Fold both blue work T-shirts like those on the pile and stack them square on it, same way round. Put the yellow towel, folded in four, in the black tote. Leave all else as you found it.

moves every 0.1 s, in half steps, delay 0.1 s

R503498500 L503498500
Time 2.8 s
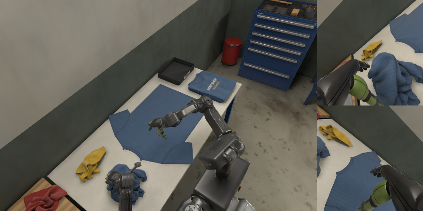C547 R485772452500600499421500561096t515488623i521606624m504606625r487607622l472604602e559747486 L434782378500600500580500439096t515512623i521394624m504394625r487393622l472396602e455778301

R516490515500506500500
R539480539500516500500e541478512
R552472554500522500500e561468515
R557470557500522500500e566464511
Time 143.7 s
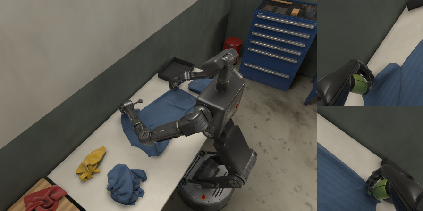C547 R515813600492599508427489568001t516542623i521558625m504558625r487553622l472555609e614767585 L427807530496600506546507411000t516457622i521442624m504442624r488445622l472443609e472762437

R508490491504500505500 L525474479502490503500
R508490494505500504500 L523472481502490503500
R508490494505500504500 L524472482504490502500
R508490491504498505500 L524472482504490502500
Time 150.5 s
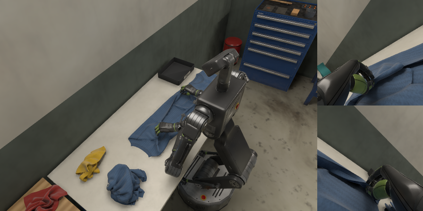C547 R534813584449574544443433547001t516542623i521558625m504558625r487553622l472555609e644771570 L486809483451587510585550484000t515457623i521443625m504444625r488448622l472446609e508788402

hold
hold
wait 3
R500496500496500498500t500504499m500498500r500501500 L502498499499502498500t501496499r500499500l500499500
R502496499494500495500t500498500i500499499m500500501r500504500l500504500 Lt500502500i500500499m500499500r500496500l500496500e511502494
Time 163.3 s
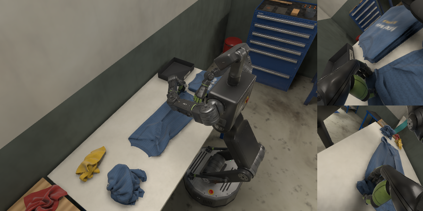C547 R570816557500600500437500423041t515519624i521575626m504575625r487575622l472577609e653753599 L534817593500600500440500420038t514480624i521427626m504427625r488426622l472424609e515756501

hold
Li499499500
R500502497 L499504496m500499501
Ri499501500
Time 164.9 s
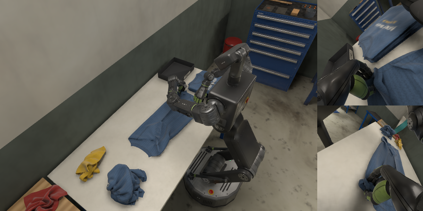C547 R570817557500600500437500423022t516532622i521568624m504571624r487569622l473571609e652753598 L534817593500600501440501420023t516468622i521431625m504430624r488431622l472429609e515757501

R500502497i500496500m500496500r500497500l500497500 Lt500494498i500505499m500504499r500504500l500504500
Rt500504500i500496500m500496500r500497500 L497502492t500495499i500505500m500504500r500504500l500504500
R500502497i500496500m500496500r500497500l500497500 L497504492i500504500m500504500r500503500
R500502497t500504499i500496499m500496499r500497500l500497500 L497502492t500497500i500504500r500503500l501502500
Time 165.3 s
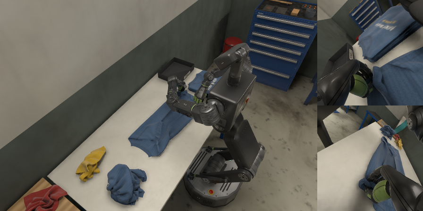C547 R569817557500600500437500423012t516538621i521564624m504567624r487566622l473568610e652754598 L533817592500600501440501420011t516461621i521436624m504434624r488435622l472433609e514757500

R500502497t500505499i500495499m500495500r500496500l500496500 L497504492t500496499i500504499m500503500r500503500l501503500
R500502497 L495504494i500504499m500503500r500503500l500503500
L495504494t500496499i500504499m500503500l500503500
R499502498t500505498i499496499m500496499r500497500l500498500 L494504492m500503500r500502500
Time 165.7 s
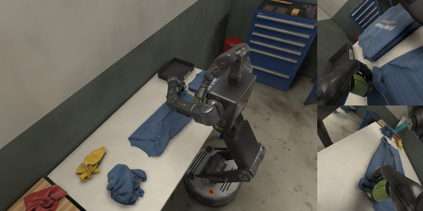C547 R569817556500600500437500423007t517540621i521561624m504564625r487562622l473563610e652754598 L533817592500600501440501420006t516459621i521438624m504437624r488438622l472436609e514757500

hold
R500502497i500496499 L496502491t501496499i500504499m500503500r500502500l500501500
Ll500502500
L497504492
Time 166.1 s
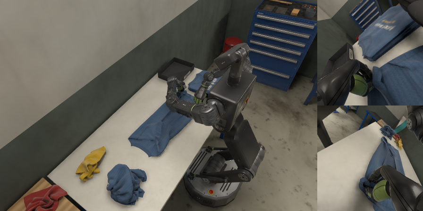C547 R569817556500600500437500423005t517541621i521560624m504563624r487560622l472562610e652754598 L533817591500600501440501420004t516458621i521439624m504439624r488440622l472438609e513757499

Rm500497500l500499500 Lt500495499m500502500r500501500
R502502499t500505499 Li500504499
Lm500502500r500501500
Ri499496499r501498499 Lt500494498i500505499m500503500r500501500l500501500
Rt500506498m500497499l500499500
Ri500495499 Li500506499r500501500
Ri500495499m500496499 Lr500501500l500501500
hold
Rr500498500 Lt501493497m500503499r500501500l500501500
Rl500499500 Li499506498r500501500l500501500
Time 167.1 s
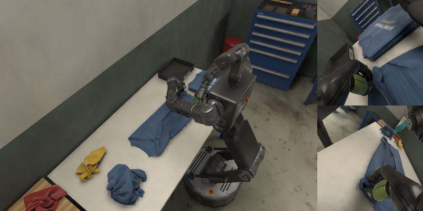C547 R569817556500600500437500423004t516541622i521559624m504562624r488559622l472560609e652754598 L533817591500600501440501420003t516458622i521440625m504441624r488443622l472441609e512757499

hold
Rt500507498
R500502500t500506498 L496502495t501494498
R496492495503500498500t500505498 L493492490500500500500i500505499
R493480490505500496500i500496499 L489478486502500499500t500495499m500502500e477490485
R490472487505500496500t500504499 L487470485503500498500i500504499e473486483
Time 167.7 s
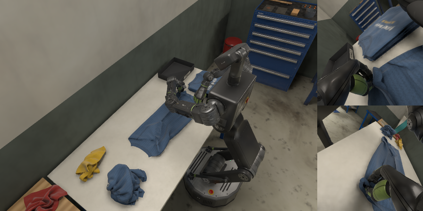C547 R569816555501600501437501423004t516541622i521559624m504561624r488558622l472559609e651755598 L532816590501600501440501420002t516458622i521441624m504441624r488444622l472442609e512757498

R491468484505498496500r500499500 L487466482503500498500m500502500r500501500l500501500
R487468480505498496500 L483464477503500498500i500504499m500503499r500502500
R484466475505500496500r500499500l500499500 L480462473503500498500
R480466473505500496500m500498500 L479464471505500496500l500501500
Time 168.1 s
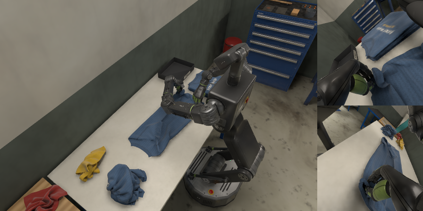C547 R566810552503600504438505422004t516541622i521559624m504560624r488557622l472559609e647756599 L528809586502600503440504420002t516459622i521441625m504442625r488445622l472443609e505755493

R480466473505500496500 L477464469
R480466473r500499500 L477464469502500496500
R480466473503500498500 L479462471505500496500
R480466473505500496500 L479462471505500496500
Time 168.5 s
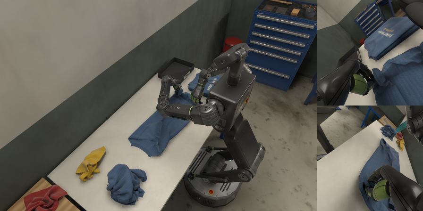C547 R562803547505600507437508422004t516541622i521559624m504560625r488557622l472558609e638760600 L524802580505600506440508420002t516459623i521441625m504442624r488446622l472444609e498754486

R481466471505500496500 L477462472
R481466471503500498500 L476464471503500498500
R480468473503500498500 L479464471505500496500
R480466473505500496500 L479464471e479486471
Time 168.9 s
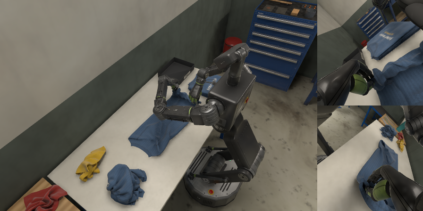C547 R557796541507599509438512423004t516540622i521559624m504560625r488556622l472558609e626762600 L519794575506599509440511420002t516459623i521441625m504442624r488446622l472444609e493752479

R480466473505500496500 L479464471502502496500e480484473
R483468473503500498500 L479466471502502496500
R483470473503500498500 L479466471503500498500
R481472474503500498500 L481466471505500496500
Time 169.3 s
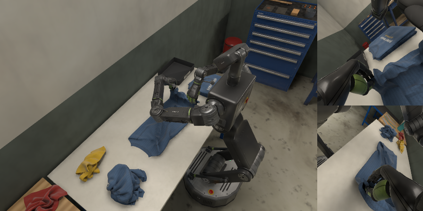C547 R553789536510599512438516423004t516540622i521559624m504560625r488556622l472558609e613763599 L514787569509599511440514421002t516459623i521441625m504442624r488446622l472444609e489749472

R481472474505500496500 L480466470
R482472476505500496500 L479468471503500498500
R481472474503500498500 L480466473505500496500
R483472473503500498500 L480468473
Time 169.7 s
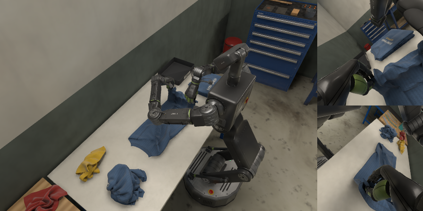C547 R549783531512598515438519424004t516540622i521559624m504560625r488556622l472558609e601762596 L510780563511598515441518422002t516459623i521441625m504442624r488446622l472444609e486748465

R484470475503500498500 L480468473503500498500
R484470475503500498500 L480466473503500498500
R482472476505500496500 L480466473503500498500
R482472476 L480466473503500498500
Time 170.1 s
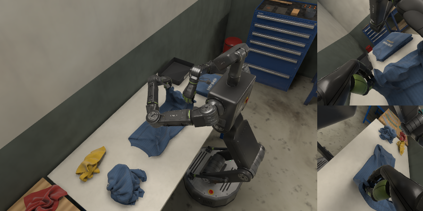C547 R545777526514597518439522424004t516540622i521559624m504560625r488556622l472558609e589759593 L505774557513598517441521422002t516459623i521441625m504442624r488446622l472444609e484746459

R484472475504500499500 L480466473505500496500
R484472475504500499500 L481466474505500496500
R483474477503500498500e460464487 L482470476
R490482487 L491480484502500499500
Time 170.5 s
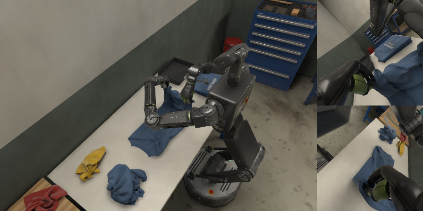C547 R541772520516597521439526425004t516540622i521559624m504560625r488556622l472558609e579754589 L500767552515597520442525423002t516459623i521441625m504442624r488446622l472444609e482745454

R499492496 L498492494
R504498499500500500500
L504498502
hold
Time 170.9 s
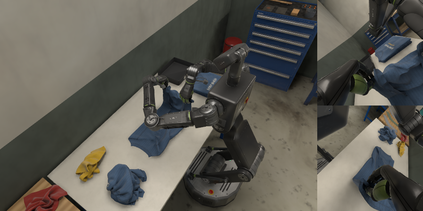C547 R540770519516596521440527425004t516540622i521559624m504560625r488556622l472558609e576750588 L499765551515597521442526423002t516459623i521441625m504442624r488446622l472444609e482744452

hold
R503498500
L503498500
L504498502
R503500500
hold
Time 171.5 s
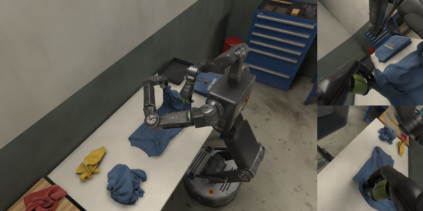C547 R540770519516596521440527425004t516540622i521559624m504560625r488556622l472558609e576750588 L499765551515597521442526423002t516459623i521441625m504442624r488446622l472444609e482744452

R503498500
hold
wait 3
R500492493 L493490498
R498484487 L484482495
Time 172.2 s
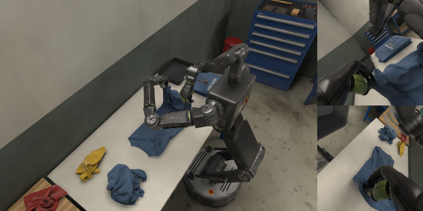C547 R540770520516596521439527425004t516540622i521559624m504560625r488556622l472558609e576750588 L499765551515597521442526423002t516459623i521441625m504442624r488446622l472444609e482744452

R495480484e481482491 L480478493
R495480484e483474497 L480480493
R495480484500500503500e486470501 L478480494
R495482486e488472501 L482482496499500498500
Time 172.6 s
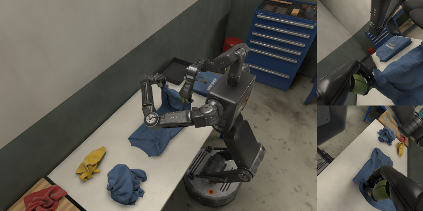C547 R539766516516596521439527425004t516540622i521558624m504560625r488556622l472558609e572747586 L494761550515597521442526423002t516459623i521441625m504442624r488446622l472444609e481742452

R498488491 L490486497
L499494498500500500500
L503498500
hold
hold
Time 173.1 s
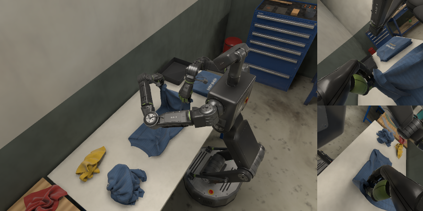C547 R538765515515597521439526425004t516540622i521558624m504560625r488556622l472558609e570743586 L492760549516597520442526423002t516459623i521441625m504442624r488446622l472444609e481741452

hold
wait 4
B500504500
B500515500
B500528500
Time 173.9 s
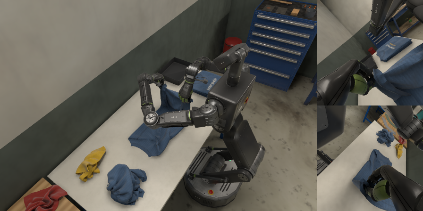C547 R538765514515597521439525425004t516540622i521558624m504560625r488556622l472558609e570743586 L492760549516597520442526423002t516459623i521441625m504442624r488446622l472444609e481741452

B500540500
B500548500
B500552500
B499554500
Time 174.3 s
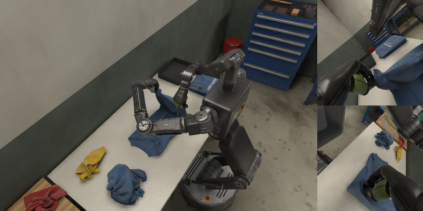C547 R526765499515597521439526425004t516540622i521558624m504560625r488556622l472558609e560743573 L481760534516597520442526423002t516459623i521441625m504442624r488446622l472444609e471741439

B499550499
B500544499
B500533500
B500521500
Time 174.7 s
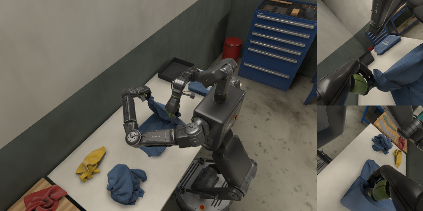C547 R514765482515597521439526425004t516540622i521558624m504560625r488556622l472558609e548743556 L468760517516597521442526423002t516459623i521441625m504442624r488446622l472444609e459741422

hold
hold
hold
hold
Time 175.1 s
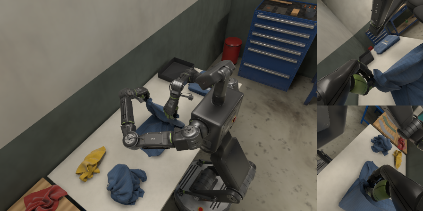C547 R513765481515597521439526425004t516540622i521558624m504560625r488556622l472558609e546743552 L467760516516597520442526423002t516459623i521441625m504442624r488446622l472444609e455741419

hold
hold
hold
hold
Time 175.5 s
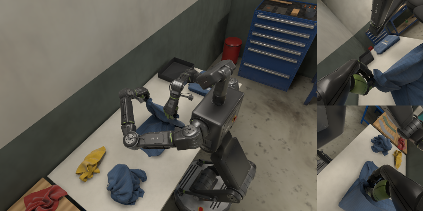C547 R512765480515597521439526425004t516540622i521558624m504560625r488556622l472558609e545743552 L466760515516597520442526423002t516459623i521441625m504442624r488446622l472444609e455741418

hold
hold
hold
hold
hold
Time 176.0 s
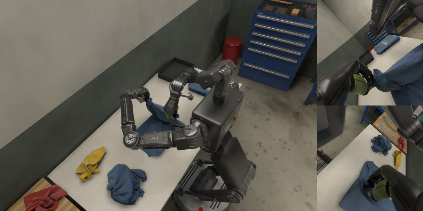C547 R512765480515597521439526425004t516540622i521558624m504560625r488556622l472558609e545743552 L467760515516597520442526423002t516459623i521441625m504442624r488446622l472444609e455741418

hold
hold
R497510492502500499500e497490502 L494510489
R490522483e492480499 L487524480502500499500
R486526481502500499500 L482530476503500498500
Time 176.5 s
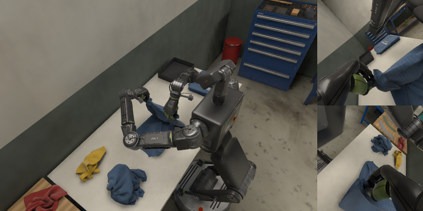C547 R512766480516596521439526425004t516540622i521558624m504560625r488556622l472558609e545742552 L466761514516597520442526423002t516459623i521441625m504442624r488446622l472444609e455741417

R486526481503500498500 L482528476504500499500
R487526480 L483530477503500498500
R489524481502500499500 L483530477
R489526481502500499500 L485530476502500499500
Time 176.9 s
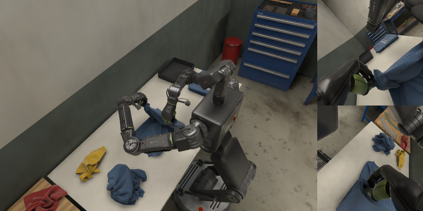C547 R509772476517596523440529426004t516540622i521558624m504560625r488556622l472558609e542742549 L462767509518596523442529424002t516459623i521441625m504442624r488446622l472444609e456746412

R487526482502500499500 L485530476
R487526482502500499500 L485528479503500498500
R489526481502500499500 L485528479
R489526481503500498500 L483530477502500499500
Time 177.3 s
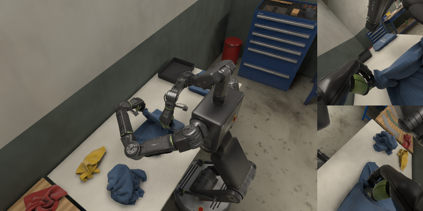C547 R505778472519595524440531426004t516540622i521558624m504560625r488556622l472558609e539744545 L458774504519595525443531424002t516459623i521441625m504442624r488446622l472444609e457749407

R487526482 L483530477503500500500
R489526481503500500500 L483530477504500499500
R489526481503500500500 L486528478
R489524481502500499500 L486528478502500499500
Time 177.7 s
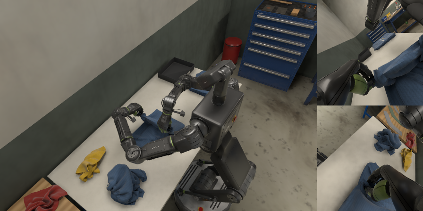C547 R502784468520594527441533427004t516540622i521558624m504560625r488556622l472558609e536746540 L454781499520594527443533425002t516459623i521441625m504442624r488446622l472444609e459753403

R487522482502500499500 L486528478502500499500
R487524482503500498500e485494479 L486526481503500498500
R488526484e484480485 L487528480
R488524484502500499500e485486483 L486526478502500499500
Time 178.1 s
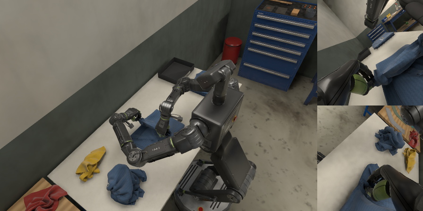C547 R499790464522593529441536427004t516540622i521558624m504560625r488556622l472558609e533747535 L450788495521593529444536426002t516459623i521441625m504442624r488446622l472444609e460755400

R490524483502500499500 L486528478502500499500
R489524481502500499500 L487526480503500498500
R489524481503502500500 L487526480e504504495
R489524481503500500500 L486528478502500499500e502504496
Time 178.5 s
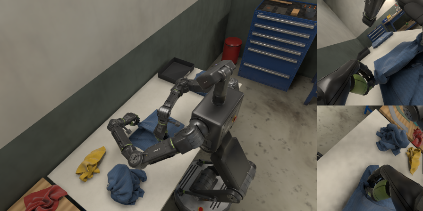C547 R496795460523592530442538428004t516540622i521558624m504560625r488556622l472558609e531746531 L447794490523592531444538426002t516459623i521441625m504442624r488446622l472444609e462758398

R487522482502500499500 L487526480503500498500e503508498
R487524482503500498500e495522469 L487528480
R489524481 L486528481502500499500
R489524481502500499500 L487528480502500499500
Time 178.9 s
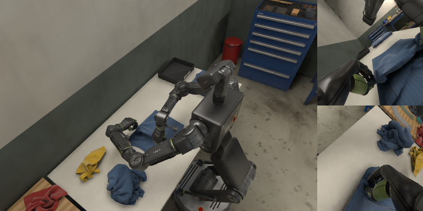C547 R493801456525591532442540429004t516540622i521558624m504560625r488556622l472558609e529749525 L444800486524592532445540427002t516459623i521441625m504442624r488446622l472444609e462759397

R489522486502500499500 L489524481502500499500
R496514491m500498499 L493514488
R499502496 L499504496
hold
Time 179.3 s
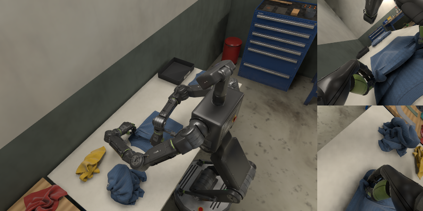C547 R490806452526591533443542430004t516540622i521558624m504560625r488556622l472558609e528752520 L441806482525591533445542427002t516459623i521441625m504442624r488446622l472444609e463761398

hold
hold
R503498500
hold
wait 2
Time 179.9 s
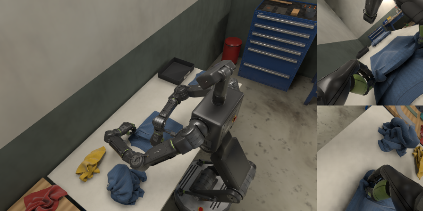C547 R490806452526591533443542430004t516540622i521558624m504560625r488556622l472558609e528752520 L441806482525591533445542427002t516459623i521441625m504442624r488446622l472444609e463761398

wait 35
R502502499500500503500 L502502499
R500506500498500504500 L503506498498500501500
R500508500497500502500 L503508498497500502500
R500510500497500502500 L503508498496500505500
R499510498497500502500 L503508498
